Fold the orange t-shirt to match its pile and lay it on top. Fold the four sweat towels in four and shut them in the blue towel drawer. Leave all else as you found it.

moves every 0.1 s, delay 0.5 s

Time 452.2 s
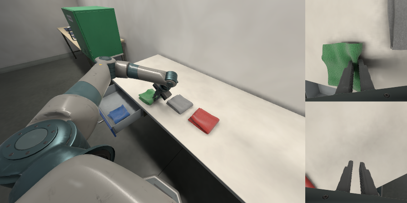C546 R647596277500600500506500400018e654523192 L502639390470589533560545434014e438564371 E532546

L473452518e478464495
L470455517e474466493
L467464517
L464472517501500501500
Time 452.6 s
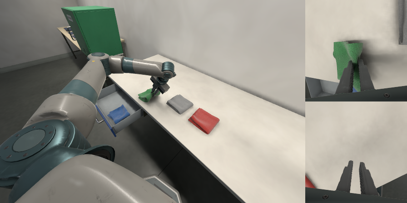C546 R647595277500600500506500400018e655523192 L498627394472591531561541433014e431558370 E532546

L460480516502500502500
L457486516503500503500
L452489514504500503500
L449491512504500504500
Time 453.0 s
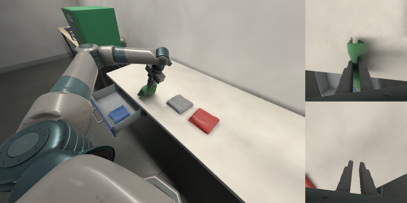C546 R647596277500600500506500400018e655523192 L490613400473591530561541432014e423548368 E532546

L445492511504500504500
L443492510504499504500
L442493510504499504500e459500479
L442494509504500504500
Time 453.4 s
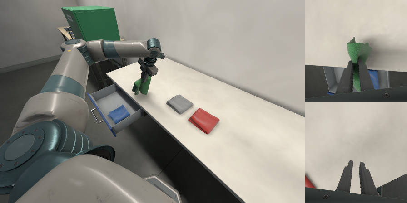C546 R647596277500600500506500400018e655523192 L478607405471590532561543433014e413546365 E532546

L442496508504500504500
L444497507504500504500
L445499506504500504500
L446501506505500505500
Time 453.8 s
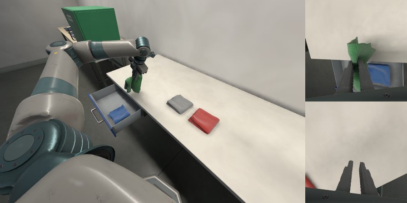C546 R647596277500600500506500400018e655523192 L461605409468588535559548435014e400547359 E532546

L446504506505500505500
L447506506506500505500
L447509505506500505500
L447511504506500505500
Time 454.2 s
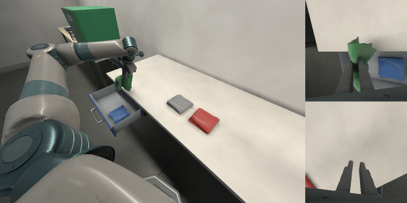C546 R647595277500600500506500400018e655523192 L444603412465585539557553437014e388548351 E532546

L447513504506500505500
L447515503505500505500
L450515503505500505500
L454516501505500505500
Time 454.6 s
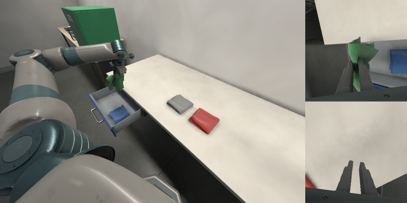C546 R648595277500600500506500400018e655523192 L427605414461581543555558440013e378551343 E532546

L462513501504500504500
L470511500503500503500
L481506500
hold
